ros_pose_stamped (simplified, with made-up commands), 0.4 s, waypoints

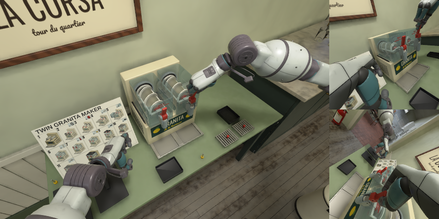R 602 -74 360, 42 0 -91, 7 100 3, 7, tips 22 37 153, 24 73 155, 9 56 78. L 540 283 226, 4 -37 -93, -92 36 -18, 28, tips 24 -24 133, 25 -92 135, 8 -54 92. Base. Camera 189 301 869, 58 -31 -75, -50 -87 -2
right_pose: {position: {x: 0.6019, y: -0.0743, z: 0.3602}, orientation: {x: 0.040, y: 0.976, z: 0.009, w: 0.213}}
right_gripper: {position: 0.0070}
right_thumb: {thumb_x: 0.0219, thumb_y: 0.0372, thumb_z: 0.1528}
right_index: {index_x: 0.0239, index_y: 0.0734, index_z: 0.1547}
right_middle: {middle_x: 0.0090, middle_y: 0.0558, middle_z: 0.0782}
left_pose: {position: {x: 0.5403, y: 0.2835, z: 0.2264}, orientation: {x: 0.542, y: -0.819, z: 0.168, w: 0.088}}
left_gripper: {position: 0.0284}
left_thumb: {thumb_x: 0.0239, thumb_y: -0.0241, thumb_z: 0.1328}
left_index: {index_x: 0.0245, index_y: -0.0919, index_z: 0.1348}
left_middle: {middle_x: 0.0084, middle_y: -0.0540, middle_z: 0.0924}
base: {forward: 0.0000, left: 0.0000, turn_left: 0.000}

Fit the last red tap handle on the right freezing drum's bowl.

right_pose: {position: {x: 0.6015, y: -0.0755, z: 0.3477}, orientation: {x: 0.034, y: 0.975, z: 0.010, w: 0.219}}
right_gripper: {position: 0.0000}
right_thumb: {thumb_x: 0.0250, thumb_y: 0.0573, thumb_z: 0.1468}
right_index: {index_x: 0.0270, index_y: 0.0536, index_z: 0.1476}
right_middle: {middle_x: 0.0090, middle_y: 0.0558, middle_z: 0.0780}
left_pose: {position: {x: 0.5401, y: 0.2832, z: 0.2264}, orientation: {x: 0.542, y: -0.819, z: 0.168, w: 0.088}}
left_gripper: {position: 0.0287}
left_thumb: {thumb_x: 0.0240, thumb_y: -0.0242, thumb_z: 0.1328}
left_index: {index_x: 0.0246, index_y: -0.0917, index_z: 0.1345}
left_middle: {middle_x: 0.0084, middle_y: -0.0545, middle_z: 0.0920}
base: {forward: -0.0001, left: 0.0000, turn_left: 0.000}
